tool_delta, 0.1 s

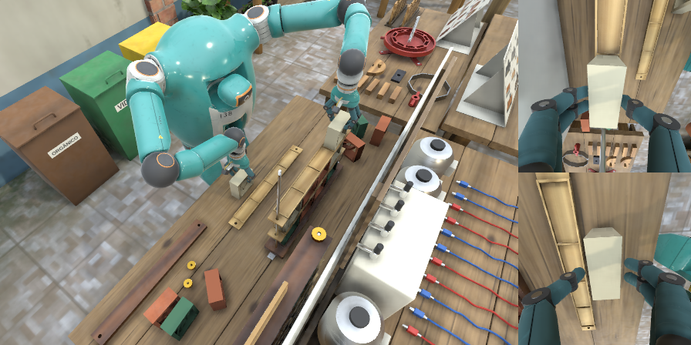R -94 949 707, 3 100 9, -82 -3 57, 56, tips 0 -37 145, 12 36 147, -12 36 147. L 258 713 755, 7 100 7, -82 1 57, 38, tips 0 28 145, 12 -27 146, -12 -27 146. Base. Camera 1049, -2 80 60, 100 3 0

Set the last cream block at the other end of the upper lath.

R500500500500500500499t500501500i500500500m500500500 L499502502502501500485t500478492i500517495m500517495 B500500500
